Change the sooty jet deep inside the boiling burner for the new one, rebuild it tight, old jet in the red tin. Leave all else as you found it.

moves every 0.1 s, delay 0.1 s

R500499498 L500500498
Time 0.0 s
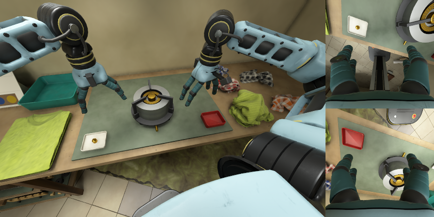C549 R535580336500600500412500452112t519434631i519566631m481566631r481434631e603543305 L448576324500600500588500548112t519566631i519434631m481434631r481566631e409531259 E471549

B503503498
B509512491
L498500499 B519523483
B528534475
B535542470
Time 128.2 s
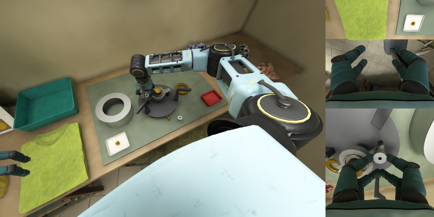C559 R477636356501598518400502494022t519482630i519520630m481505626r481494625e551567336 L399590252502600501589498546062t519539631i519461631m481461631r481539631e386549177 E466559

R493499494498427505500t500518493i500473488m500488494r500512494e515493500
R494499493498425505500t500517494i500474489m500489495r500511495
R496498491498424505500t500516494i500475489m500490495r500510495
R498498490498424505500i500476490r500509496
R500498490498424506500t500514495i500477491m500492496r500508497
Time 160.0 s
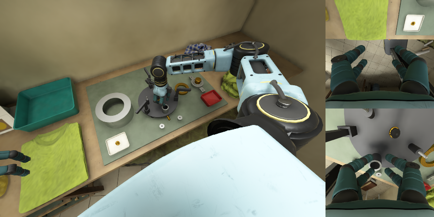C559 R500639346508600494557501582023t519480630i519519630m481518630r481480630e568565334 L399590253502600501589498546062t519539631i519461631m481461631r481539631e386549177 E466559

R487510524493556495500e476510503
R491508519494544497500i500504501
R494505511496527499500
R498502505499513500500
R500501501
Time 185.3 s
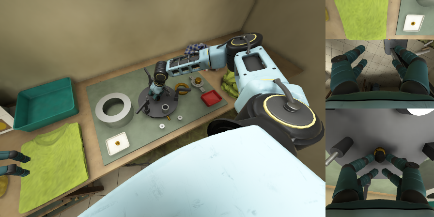C559 R490649363485598516428500430022t518482630i519520631m481513628r481488628e564560336 L399590252502600501589498546062t519539631i519461631m481461631r481539631e386549177 E466559

R510500502501577500500t500498501m500506502r500494502e483504503
R510500500501578501500m500505502r500495502e481505503
R510500498501578501500m500504501r500496502e482507502
R509499496501577500500e480508502
R509499494500577500500e482509501
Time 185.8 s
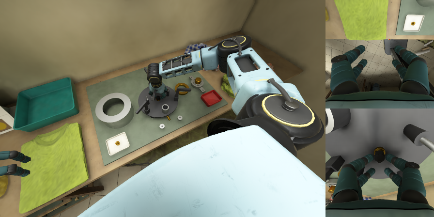C559 R494650364507597521406500534024t518480631i519520631m481519631r481481631e558562337 L399590252502600501589498546062t519539631i519461631m481461631r481539631e386549177 E466559

R508499492500577500500r500499500e485509500
R506499491500577500500e485509500
R504500490500577500500e489509499
R501500490500577500500e491508499
R500500490500577500500
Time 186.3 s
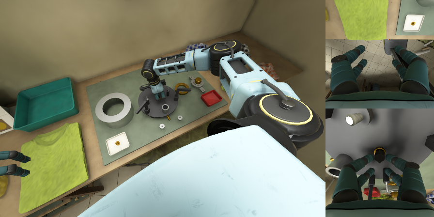C559 R497649360522598502489500599024t518480631i519520631m481520631r481480631e552566337 L399590252502600501589498546062t519539631i519461631m481461631r481539631e386549177 E466559

R498499490500576500500
R496499491500576500500
R494499493500576500500e508505498
R494500494500573500500e509503499
R495499497500552500500
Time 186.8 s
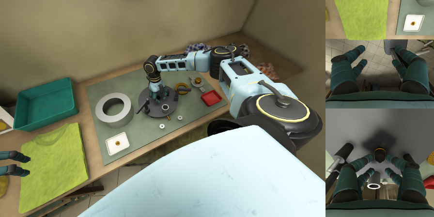C559 R495649356512597481584500554024t518480631i519520631m481520631r481479631e553569336 L399590252502600501589498546062t519539631i519461631m481461631r481539631e386549177 E466559

R498499498500528500500
R500499499500510500500
R501500499
hold
hold
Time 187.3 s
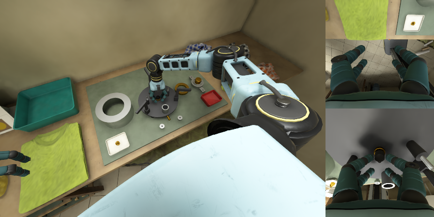C559 R494649356505597478598500521024t518480631i519520631m481520631r481479631e556569335 L399590252502600501589498546062t519539631i519461631m481461631r481539631e386549177 E466559

Rt500505500i500495500m500496500r500505500
hold
Rt500505500i500495500
Rt500501500i500499500r500501500
Rt500510496i500485494m500487495r500513495
Rt500519491i500472486m500475488r500526487
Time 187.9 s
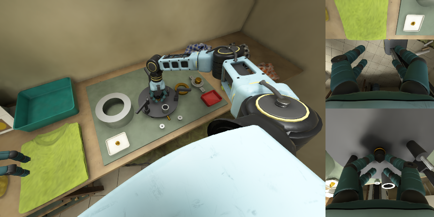C559 R494649356505597478598500522018t518483632i519517632m481516631r481484631e556569335 L399590252502600501589498546062t519539631i519461631m481461631r481539631e386549177 E466559

R502499500500487500500t500522489i500467481m500472484r500529483
R505499501500463500500t500520491i500471484m500483490r500518490
R507499503500441500500t500518492i500473486m500486492r500514492
R508499505500429500500t500517493i500474487m500487493r500513493
R507499507500425500500t500516493i500475487m500488493r500512493e489493503
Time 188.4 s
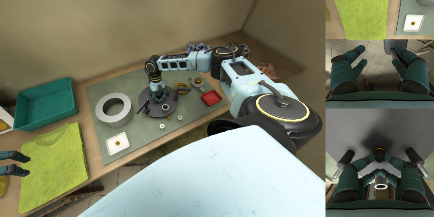C559 R495649356512597481585500552014t518485630i519515631m481506627r481495627e554569336 L399590252502600501589498546062t519539631i519461631m481461631r481539631e386549177 E466559

R505499508500423500500i500476488m500489494
R503499509500423500500t500515493
R501499509500423500500r500511494
R499499509500423500500e507492501
R497499508500423500500t500516493i500475488m500488494r500512493e510490501
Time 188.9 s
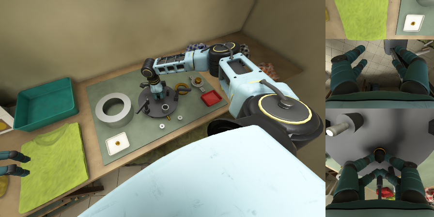C559 R497649360522597502492500600015t518484630i519515631m481506627r481495627e552567336 L399590252502600501589498546062t519539631i519461631m481461631r481539631e386549177 E466559

R495499507500423500500t500517492i500474486m500486492r500514492e511490501
R493499506500424500500e514491500
R492499504500424500500e516492499
R491498502500423500500t500518492i500473485m500485491r500515491e515492499
R491498499500423500500t500519492i500472485m500484491r500516491
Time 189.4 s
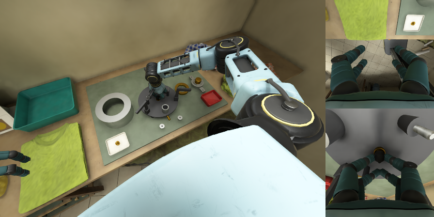C559 R494649364508597521407500537014t518484630i519515630m481506627r481495627e557563337 L399590252502600501589498546062t519539631i519461631m481461631r481539631e386549177 E466559

R491499497500423500500t500519491i500471484r500517490
R492499495500423500500
R493499493500423500500r500516490
R495498492500423500500e506496499
R496498491500423500500e501498500
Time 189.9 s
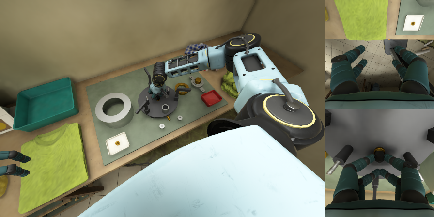C559 R490649363485598516426500433014t518484630i519515630m481506627r481495627e564561335 L399590252502600501589498546062t519539631i519461631m481461631r481539631e386549177 E466559

R498498490500423500500t500523489i500466479m500479486r500521486e497498501
R500497490501423501500t500524488i500465478m500477485r500523485
R503497490500423501500
R505496490500423501500i500465477r500523484
R505496492500436500500
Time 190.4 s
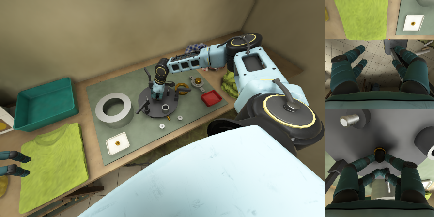C559 R489649359479597494527500404014t518485630i519515630m481505626r481495627e564561336 L399590252502600501589498546062t519539631i519461631m481461631r481539631e386549177 E466559

R503498495500459500500
hold
R501499499
hold
R501499499
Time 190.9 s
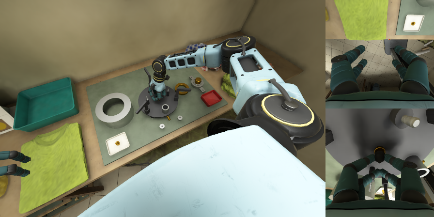C559 R490649357485597483575500434014t518485630i519515630m481505626r481495627e561562336 L399590252502600501589498546062t519539631i519461631m481461631r481539631e386549177 E466559

R501497499e499495501
R502484499
R503468500500502500500
R510450501500506500500
R519439501500511500500
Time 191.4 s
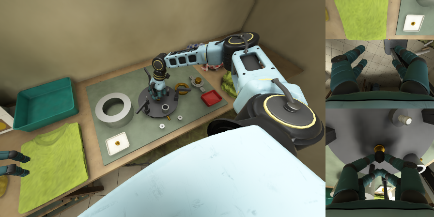C559 R490644357485597483575500433014t518485630i519515630m481505626r481495627e562559336 L399590252502600501589498546062t519539631i519461631m481461631r481539631e386549177 E466559

R534438502500519500500
R548445503500528500500
R561460505500536500500
R570474505499542500500
R575487506499545500500
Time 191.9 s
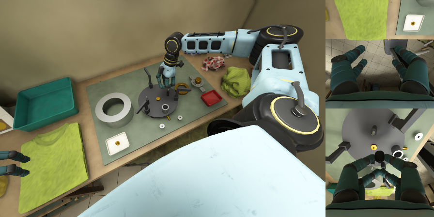C559 R504621358480597489552501414014t518485630i519515630m481505626r481495627e582552329 L399590252502600501588497547062t519539631i519461631m481461631r481539631e386549177 E466559

R577496506499546499500
R577501506499547499500
R577503506499547499500
R577504506499547500500e532505449
R577505506499547500500e527506450
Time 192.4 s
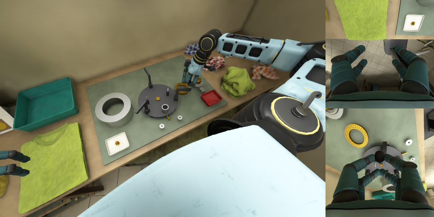C559 R535618362477597503489500401014t518485630i519515630m481505626r481495627e603553309 L399590253502600501589498546062t519539631i519461631m481461631r481539631e386549177 E466559

R576510505500546499500e521506455
R573518505500545499500e515503463
R566532505500541499500e509503474
R558544505500536499500
R545556503500527499500
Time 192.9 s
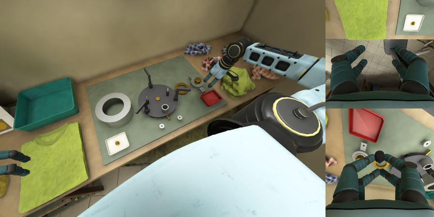C559 R566624365483597515430499428014t518485630i519515630m481505626r481495627e612555292 L398590253502600501589498546062t519539631i519461631m481461631r481539631e385549178 E466559

R533562502500519499500
R520556500500511499500
R510544499
R504526499
R501512498
